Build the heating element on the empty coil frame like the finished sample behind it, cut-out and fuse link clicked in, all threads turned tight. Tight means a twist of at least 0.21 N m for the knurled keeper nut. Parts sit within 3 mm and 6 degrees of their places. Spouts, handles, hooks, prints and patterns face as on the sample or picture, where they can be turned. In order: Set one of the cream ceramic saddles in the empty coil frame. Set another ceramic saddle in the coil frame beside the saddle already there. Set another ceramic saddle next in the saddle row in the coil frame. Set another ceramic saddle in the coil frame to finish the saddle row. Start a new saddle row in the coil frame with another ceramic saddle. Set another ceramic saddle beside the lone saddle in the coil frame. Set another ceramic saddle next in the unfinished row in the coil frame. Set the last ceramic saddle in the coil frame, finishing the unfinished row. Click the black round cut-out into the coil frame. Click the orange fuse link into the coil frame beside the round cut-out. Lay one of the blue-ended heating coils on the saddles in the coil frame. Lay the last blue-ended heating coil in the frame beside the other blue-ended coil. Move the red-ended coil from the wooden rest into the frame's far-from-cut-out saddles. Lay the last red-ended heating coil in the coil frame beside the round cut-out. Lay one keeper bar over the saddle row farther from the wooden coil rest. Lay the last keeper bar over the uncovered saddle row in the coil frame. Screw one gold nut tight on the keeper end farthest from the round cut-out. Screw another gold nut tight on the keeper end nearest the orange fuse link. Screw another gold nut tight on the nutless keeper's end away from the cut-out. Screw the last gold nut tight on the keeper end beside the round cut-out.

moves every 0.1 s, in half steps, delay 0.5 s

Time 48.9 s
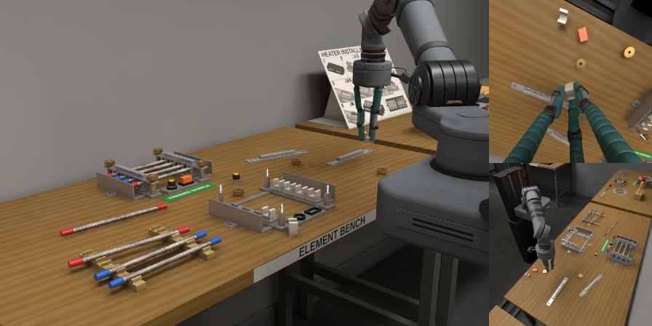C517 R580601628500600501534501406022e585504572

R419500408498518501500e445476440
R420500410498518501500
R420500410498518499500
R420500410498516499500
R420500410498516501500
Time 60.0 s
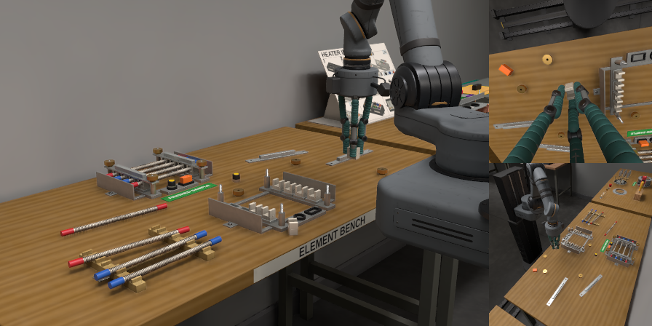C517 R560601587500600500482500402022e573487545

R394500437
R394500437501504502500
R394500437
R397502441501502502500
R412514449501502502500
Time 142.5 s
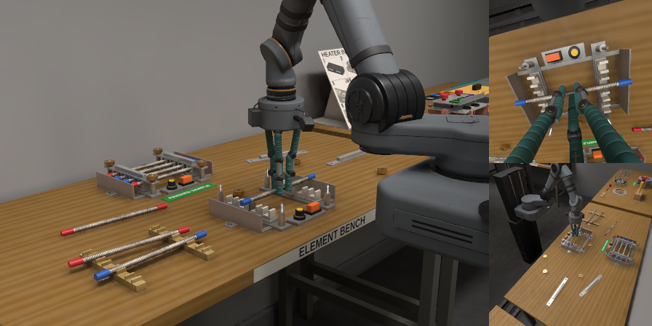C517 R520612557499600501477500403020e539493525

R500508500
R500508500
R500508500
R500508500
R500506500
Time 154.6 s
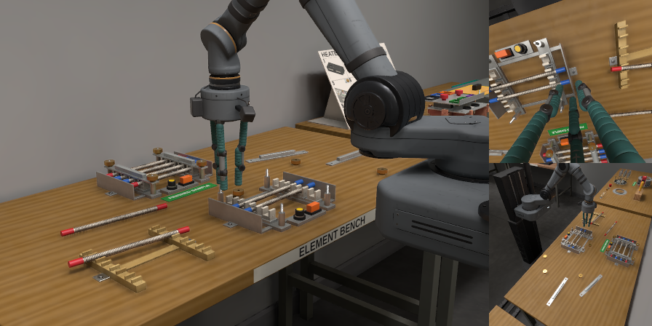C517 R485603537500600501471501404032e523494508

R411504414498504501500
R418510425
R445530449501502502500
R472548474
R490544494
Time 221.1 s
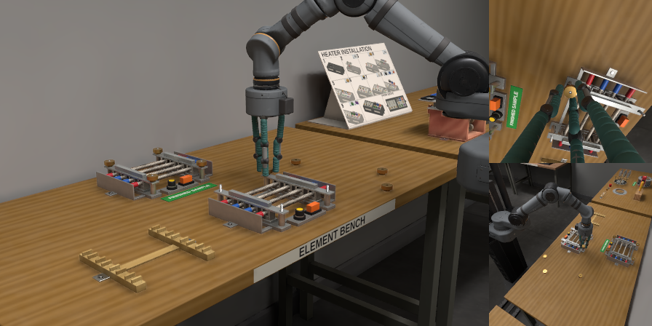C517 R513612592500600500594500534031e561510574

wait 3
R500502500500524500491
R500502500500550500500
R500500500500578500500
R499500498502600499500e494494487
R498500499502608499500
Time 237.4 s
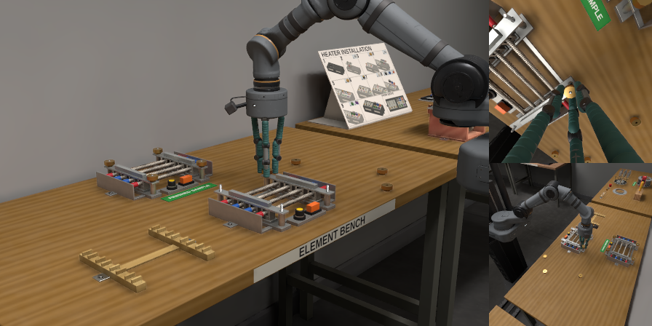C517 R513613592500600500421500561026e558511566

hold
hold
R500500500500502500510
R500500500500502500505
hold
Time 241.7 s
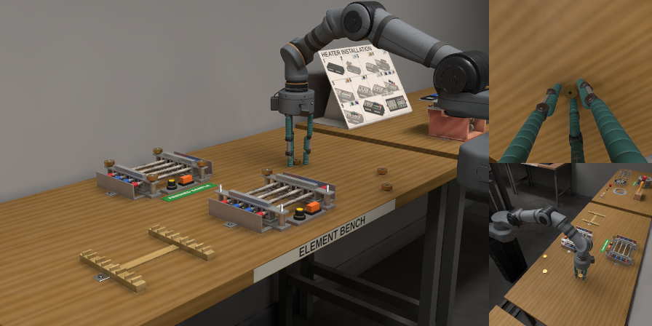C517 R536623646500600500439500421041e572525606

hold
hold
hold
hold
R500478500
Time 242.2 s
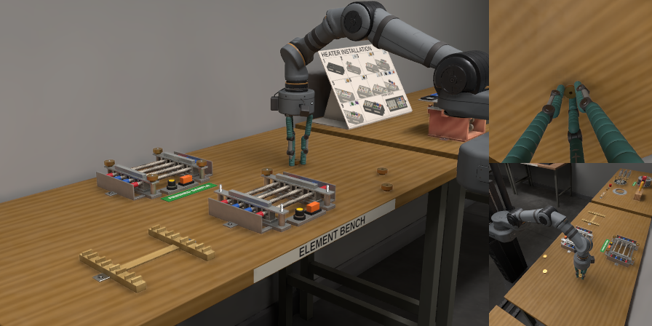C517 R536623646500600500439500421026e572525606

R500452500
R501424496500496500500
R502412485500486500500
R507430457500464500500
R509458427499440498500
R512482404499420498500
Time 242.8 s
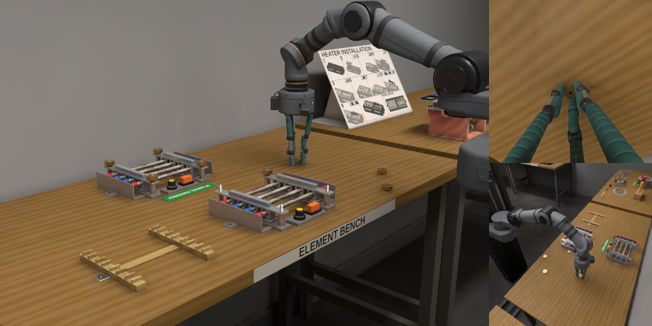C517 R536620646500600500439500421025e573523606

R513496395498410499500
R514500391498408499500
R514500391498408499500
R516500390499408498500
R516500390499406498500
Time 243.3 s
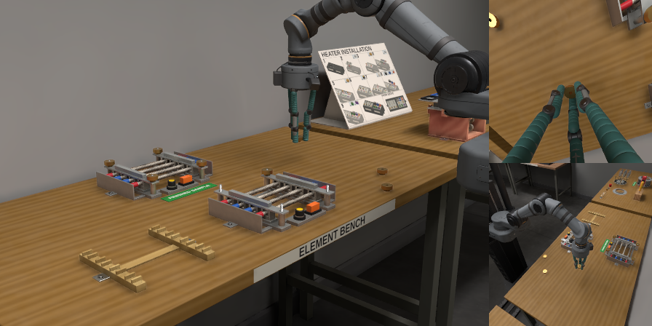C517 R537603635499600501469501405025e577505594

R514500391498406499500
R515500393498408499500
R515500393498408499500
R515500393498408499500
R513500395499410498500e507484442
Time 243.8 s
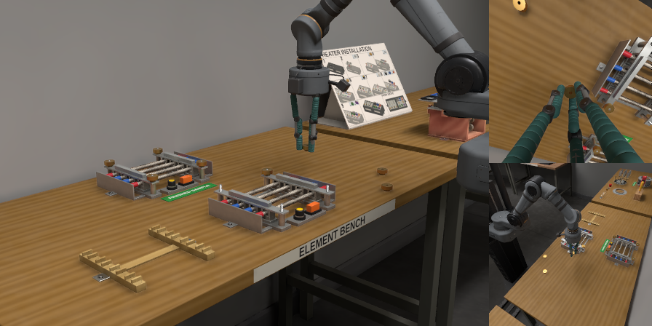C517 R541603605499600501554501416025e582493577

R512500404500416500500e506486447
R510506423498434501500e502494462
R509514448498454499500
R503520474498476499500
R500522492
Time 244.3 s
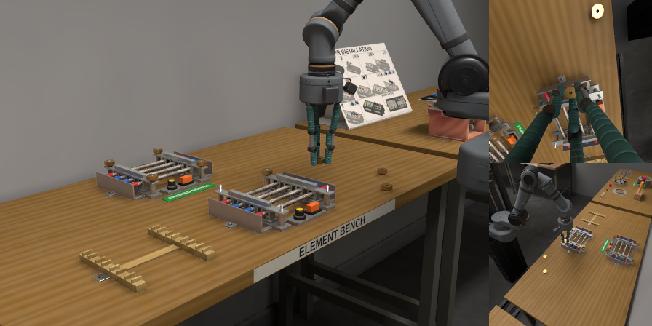C517 R544603575500600501599501488025e585487562

R500514500
hold
hold
hold
hold
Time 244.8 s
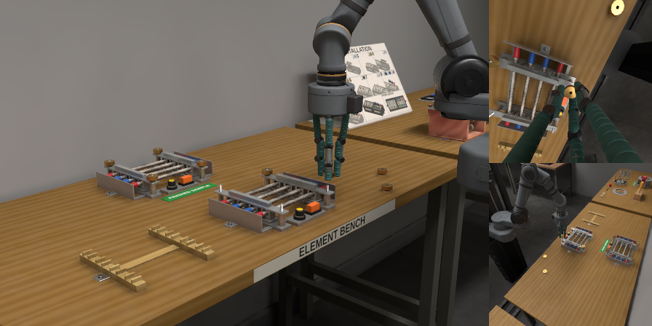C517 R546606560500600500594500534025e583487556

R498502499
R495506497
R495508497
R498508499
R500508500
R501508502
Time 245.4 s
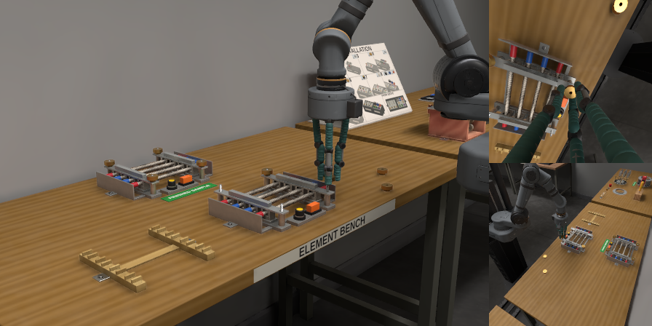C517 R546608560500600500594500533025e583488556

R500508500
R500508500
R502508499
R500508500
R500506500
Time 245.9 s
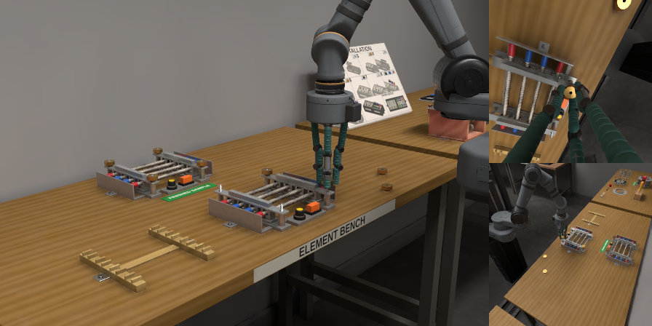C517 R546610560500600500594500533025e580489556

hold
R500500500
hold
hold
hold
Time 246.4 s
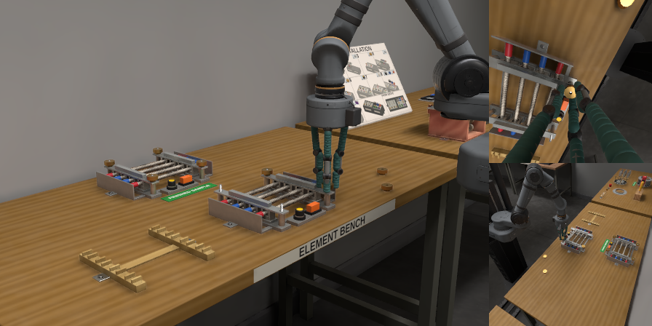C517 R546612560500600500594500533025e579490556

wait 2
R500500500500524500504
R500500500500550500500
R500500500500578500500
R500500500500598500500
R500500500500608500500
R500500500500610500500
R499500498500610500500
R499500498500610500500
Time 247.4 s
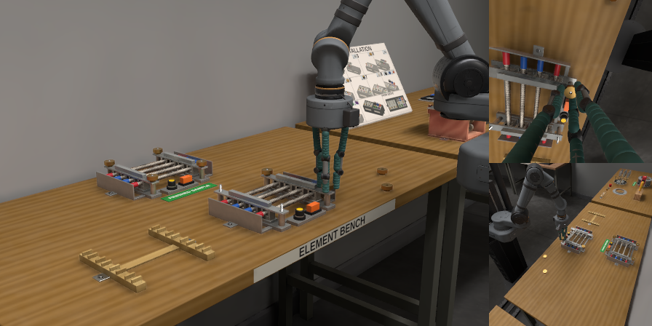C517 R546612560500600500600500508026e579489555

R499500498500610500500
R499500498500610500500
R498500499500610500500
R498500499500610500500
R498500499500610500500
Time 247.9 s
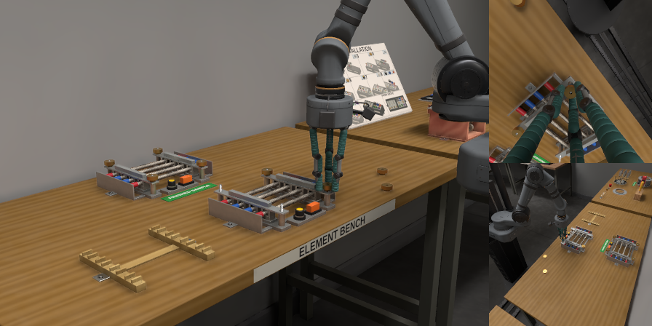C517 R546612560500600500559500419026e578489553

R498500499500610500500
R498500499500610500500
R498500499500610500500
R498500499500610500500
R498500499500610500500
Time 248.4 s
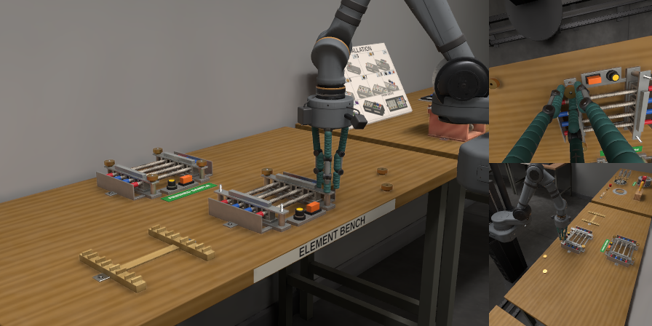C517 R546612560499600500460500408026e577489551

R498500499499610498500
R498500499499610498500
R498500499500610500500
R498500499500610500500
R498500501500610500500
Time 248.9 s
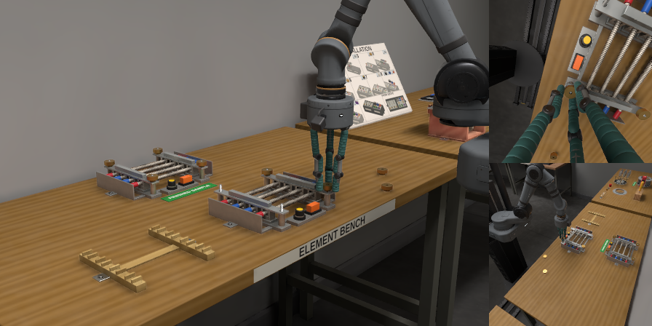C517 R546612560499600500401499488026e576489547

R498500501502608499500
R498500501502606499500
R498500499500594500500
R498500501500558500500
hold
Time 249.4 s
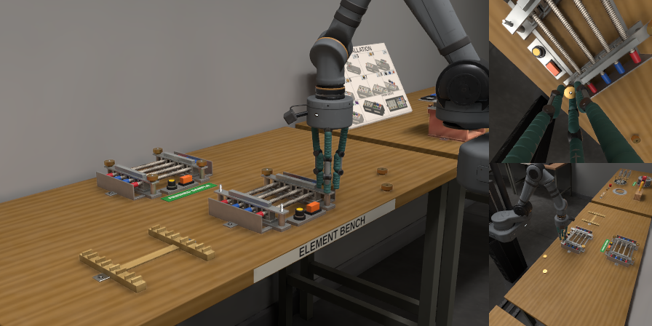C517 R546612560500600500440500580026e576490545

hold
R498500501500500500500
R498500501500496500510
R498500501500470500505
R498500501500438500500
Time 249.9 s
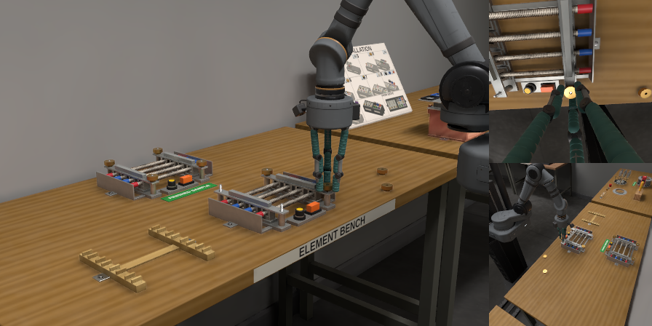C517 R546612560500600500512500599026e576491543

R502502499500412500500
R502500499500398500500
R500500500500394500500
R500500500498394501500
R500500500498394501500
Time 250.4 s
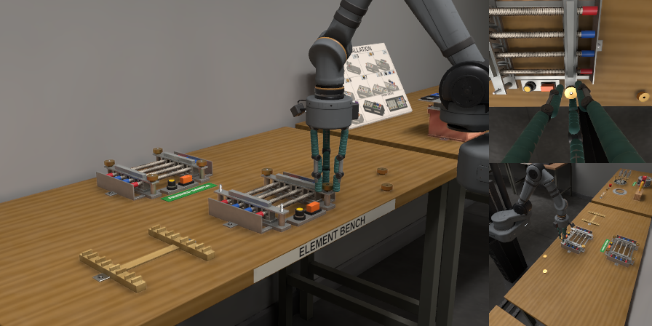C517 R545612560500600500489500599031e576490544

R500500500500394500500
R500500500500392500500
R500500500498392501500
R501500502498394501500
R501500502498394501500
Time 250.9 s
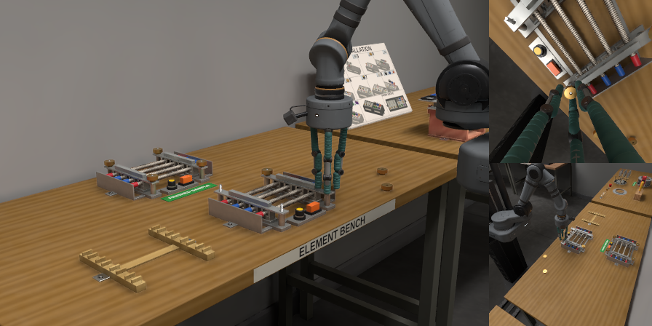C517 R546612560500600500411500546031e576489546

R500500500498394501500
R499500498500394500500
R500500500500392500500
R500500500498392501500
R500500500498394501500
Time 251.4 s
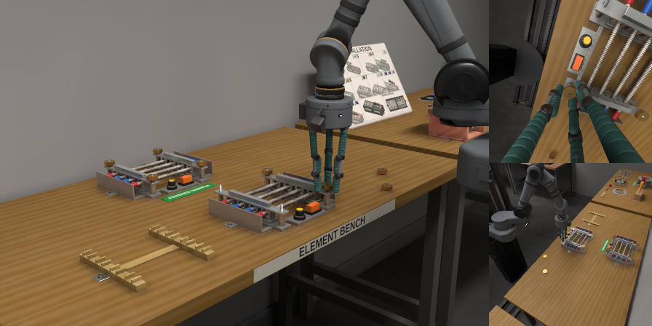C517 R546612560500600500414500448031e576489549

R500500500500394500500
R500500500500394500500
R500500500500394500500
R501500502498392501500
R501500502498392499500
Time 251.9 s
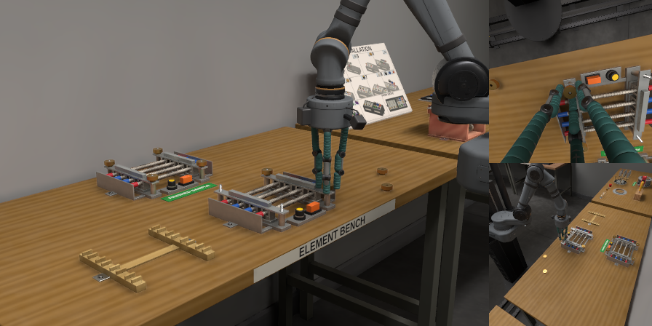C517 R546612560499600500498500400031e577489552

R500500500499394498500
R499500498500394500500
R500500500500394500500
R501500502498396501500
R501500502498406501500
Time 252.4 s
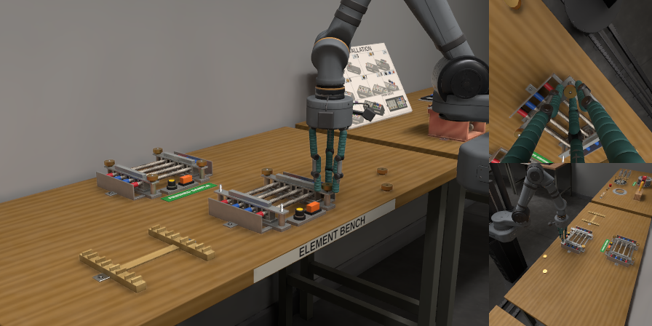C517 R546612560500600500584500446031e578489555

R500500500500422500500
R498500499500454500500
hold
hold
hold
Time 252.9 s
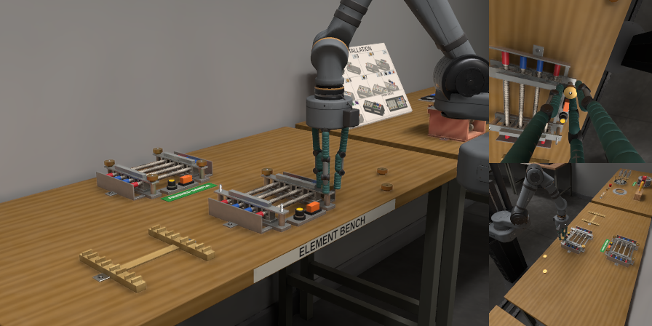C517 R546612560500600500593500538031e579490557

R502500499500524500491
R502500499500550500500
R500500500500578500500e493496489
R500500500500600500500
R499500498502610499500
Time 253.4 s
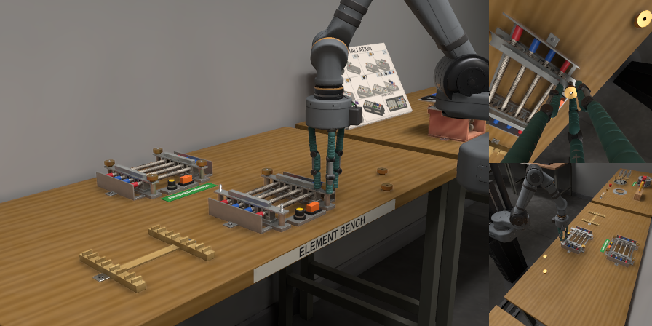C517 R545612560500600500583500556031e579490557

R498500499502610499494
R498500499500610500500
R498500501500610500500
R498500501500612500500
R498500501502612499500
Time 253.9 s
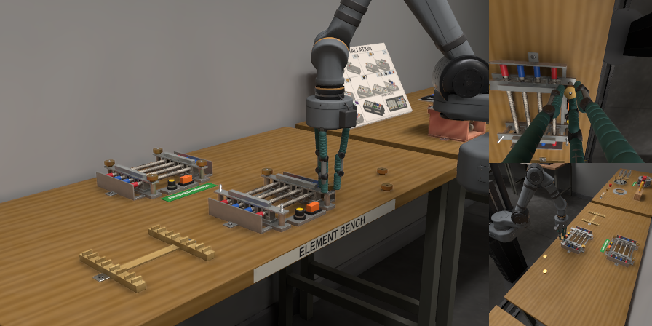C517 R546612560500600500599500483026e578489555

R498500501502610499500
R498500501500610500500
R498502501500610500500
R498502501502610499500
R498502501502612499500
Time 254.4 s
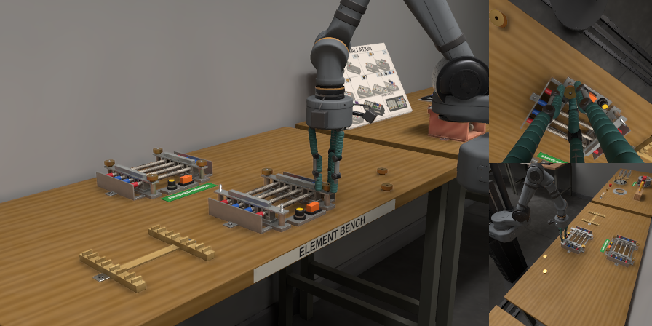C517 R546612560500600500535500406026e577489553

R498502501502612499500
R498502501502610499500
R498502501502610499500
R498502501502610499500
R500502500500610500500
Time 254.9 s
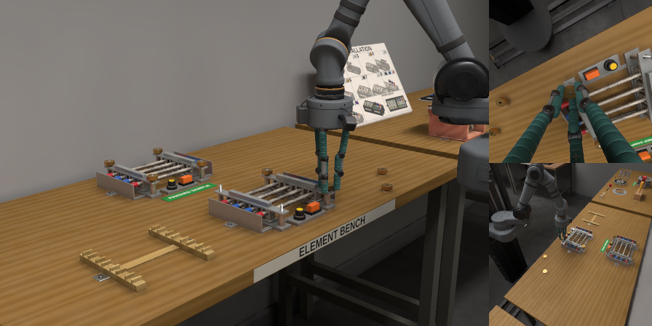C517 R546612560500600500436500423026e576489550

R500502500502610499500
R500502500502610499500
R499502498502610499500
R499502498500612500500
R499502498500612500500
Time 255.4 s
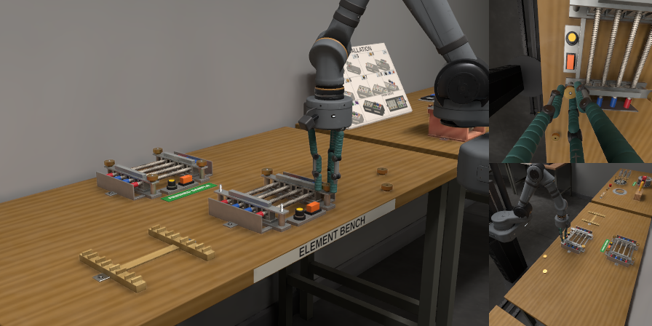C517 R546612560500600500401500516026e576489548

R499502498502610499500
R499502498502606499500
R499502498500594500500
R499502498500558500500
hold
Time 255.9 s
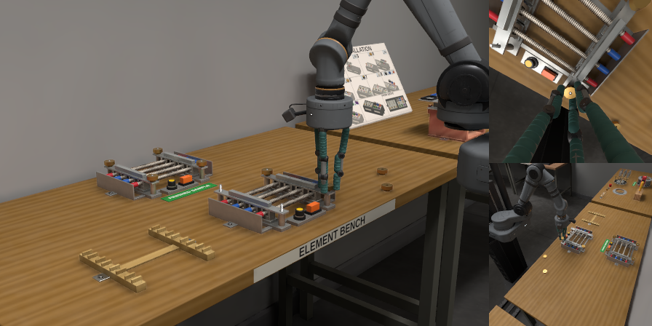C517 R546613560500600500465500594026e576490545

hold
hold
R499502498500466500510
R499502498500432500505
R499502498500408500500
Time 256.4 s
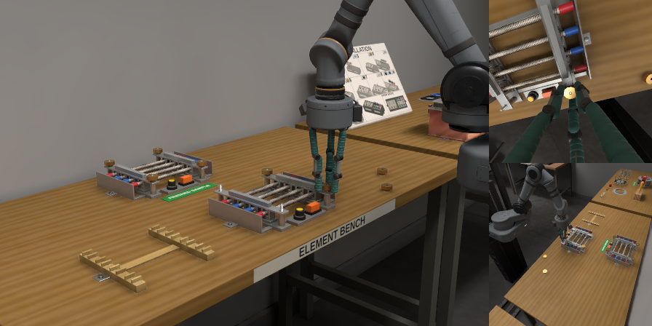C517 R546613560500600500530500595026e576491543

R498500501500394500500
R500498500499390498500
R500500500498390501500
R500500500498388501500
R500500500500388500500
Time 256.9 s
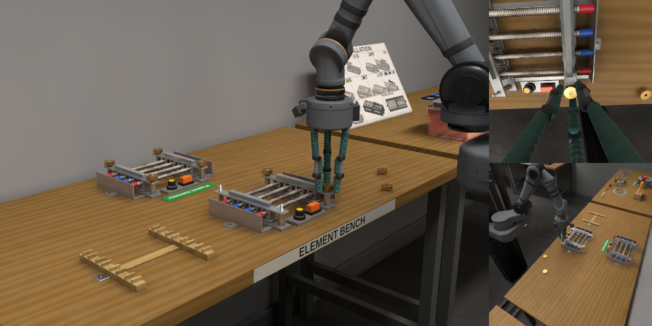C517 R546613560500600501488499599031e576491543

R500500500500390500500
R500500500498390501500
R500500500498390501500
R500500500498390501500
R500500500500390500500
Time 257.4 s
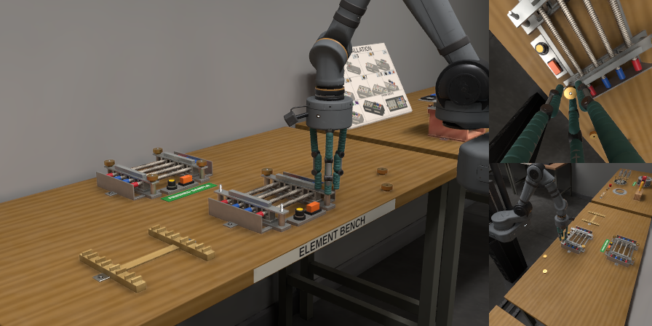C517 R546613560500600501408500539031e576490546

R500500500500390500500
R500500500498388501500
R500500500498388501500
R501500502500390500500
R500500500500390500500
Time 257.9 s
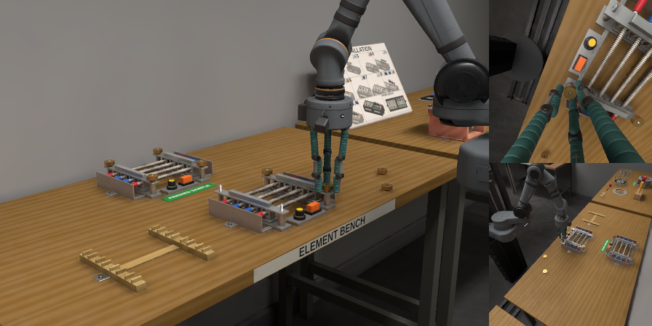C517 R546613560500600501420500440031e576489549

R500500500499390498500
R500500500498390499500
R500500500498390501500
R500500500498390501500
R500500500500388500500
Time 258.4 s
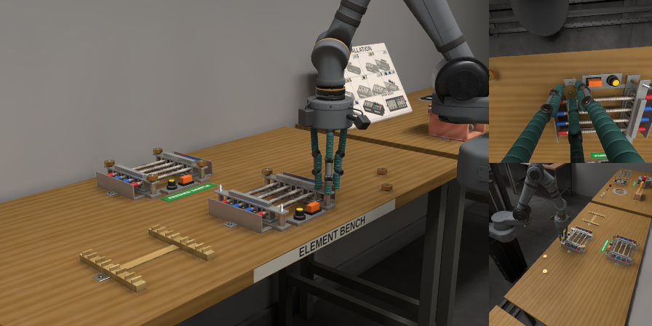C517 R546613560499600501512501401031e577489552

R500502500500388500500
R500500500500390500500
R501500502500392500500
R501500502498404501500
R498500501498422501500
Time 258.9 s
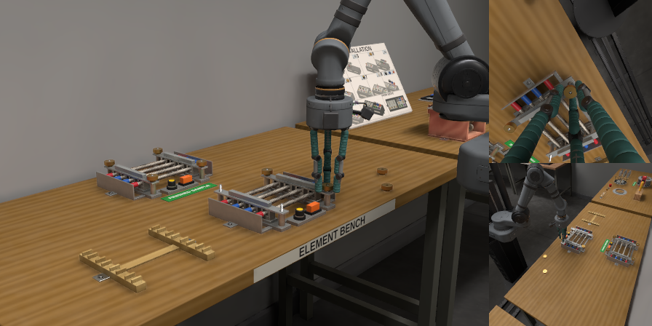C517 R546613560500600500592500461031e578489555

R498500499500454500500
R499500498500484500500
hold
hold
hold
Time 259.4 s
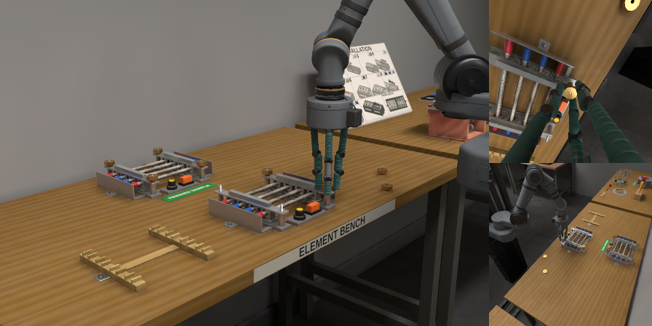C517 R546613560500600500586500550031e579490557

hold
R500500500500524500491
R500500500500550500500
R500500500500578500500
R498500501502600499500e492496486
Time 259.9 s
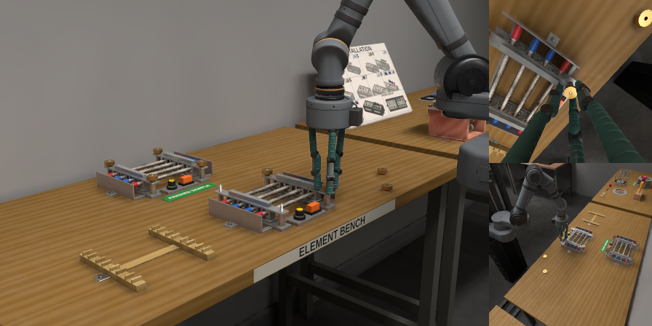C517 R546613560500600500583500556031e579490557

R498500501502608499500
R498500501500610500494
R498500501500610500500
R498500501500610500500
R498500501500612500500
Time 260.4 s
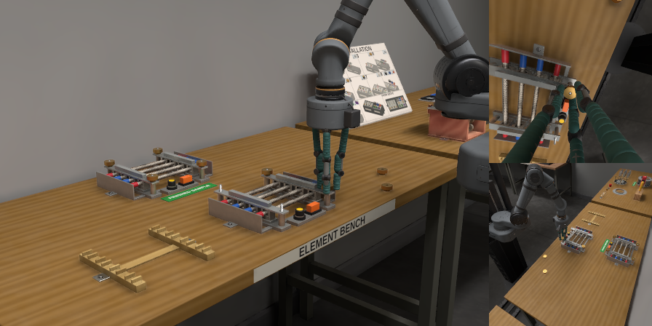C517 R546613560500600500600500505026e578490556

R498500501500612500500
R498500501502610499500
R498500501502610499500
R498500501500610500500
R498500501500610500500
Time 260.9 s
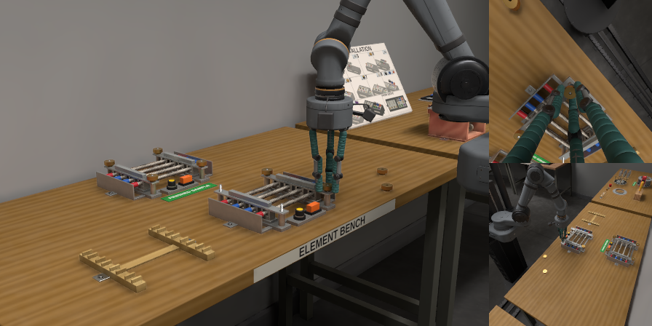C517 R546613560500600500554500416026e577489554

R498500501502610499500
R500498500502612499500
R500498500500612500500
R500498500501610502500
R500498500502610499500
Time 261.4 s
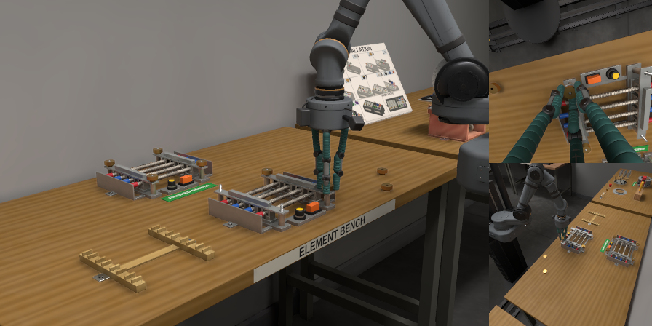C517 R546613560500600500455500411026e576489551

R500498500502610499500
R499498498502610499500
R499498498500610500500
R499498498500610500500
R499498498500610500500
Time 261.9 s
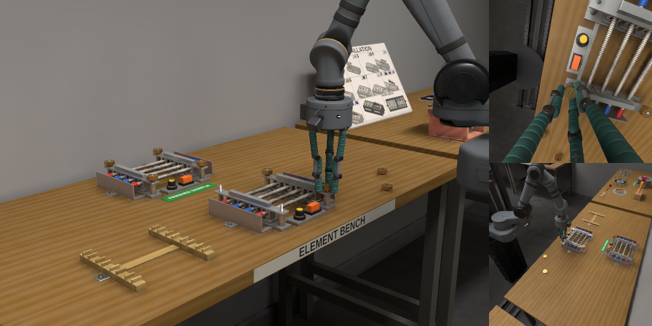C517 R546613560500600500400500495026e576489548

R499498498502612499500
R499498498502610499500
R499498496500606500500
R497498497500596500500
R497498497500558500500
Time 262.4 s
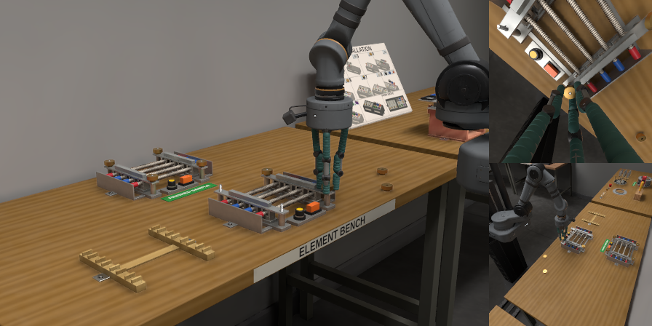C517 R546613560500600500445500583026e576490545

R497498497500520500500
hold
hold
R500500500500500500500
hold
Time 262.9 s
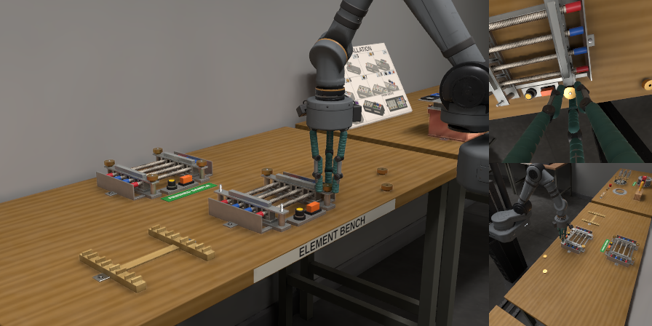C517 R546613560500600500528500596026e576491543

hold
hold
R498500499500466500510
R497498497500434500505
R498498499500414500500
R500500500500404500500
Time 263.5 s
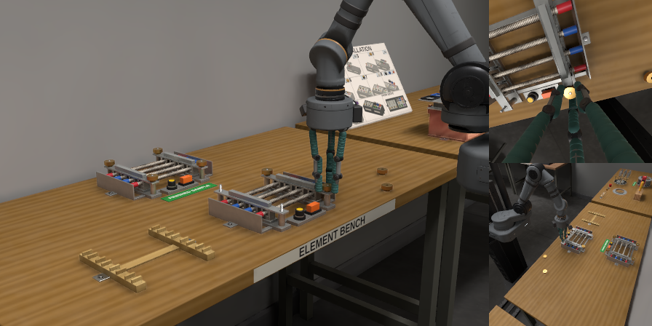C517 R546613560500600500530500595026e576491543

R500500500498398501500
R502500499498396501500
R501500502500398500500
R500500500500398500500
R500500500498396501500
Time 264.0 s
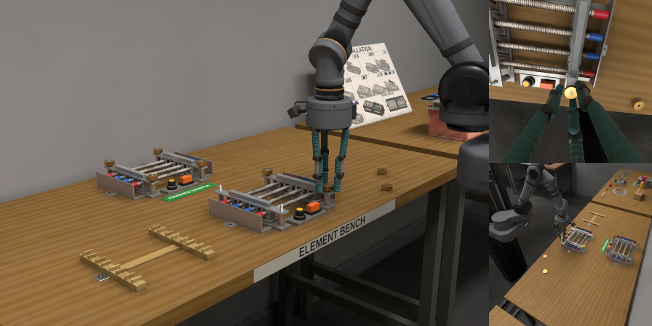C517 R545613560500600501471499596031e576490544

R500500500498396501500
R501500502500398500500
R500500500500398500500
R500500500498398501500
R501500502498398501500
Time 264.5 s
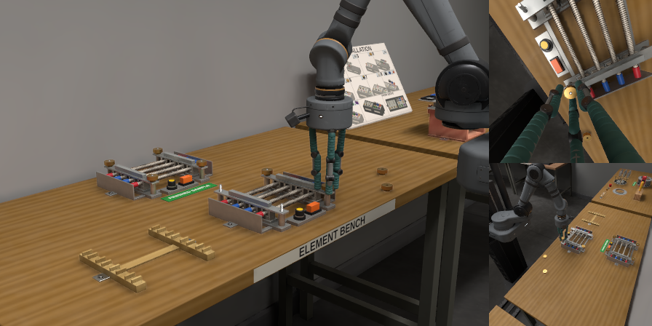C517 R546613560500600501404500529031e576490547

R501500502500398500500
R500500500500396500500
R499500498499396498500
R500500500499398498500
R500500500498398501500
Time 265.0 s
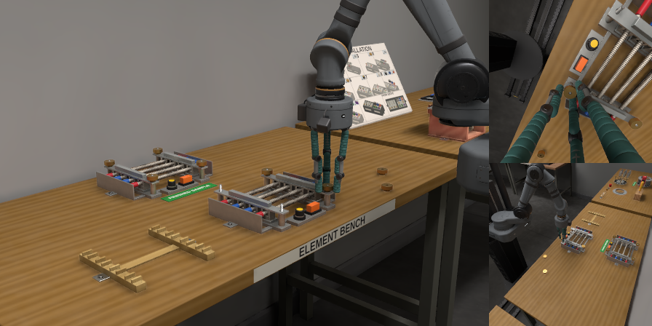C517 R546613560499600500422500438031e576489550

R500500500498396501500
R501500502498396501500
R500500500500398500500
R500500500500398500500
R500500500500398500500
